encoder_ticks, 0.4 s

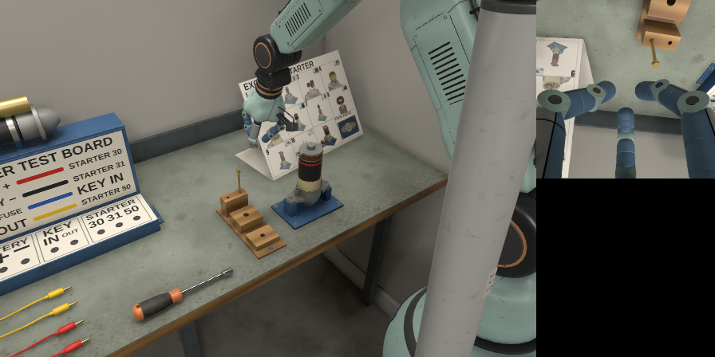R joints -3 26 101 -2 28 -64, 574 29 223, 32 1 -95, 35 93 13, 23, tips 0 -20 146, 17 10 146, -17 10 146. Torso joints 305. Base. Camera -173 501 744, 67 -45 -59, -56 -83 -1
2012,2348,3200,2026,2366,1323,23,0,-20,146,17,10,146,-17,10,146,305,0,0,2048

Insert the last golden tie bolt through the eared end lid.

1973,2484,2994,2039,2579,1420,23,0,-19,147,16,10,146,-16,9,147,305,0,0,2048
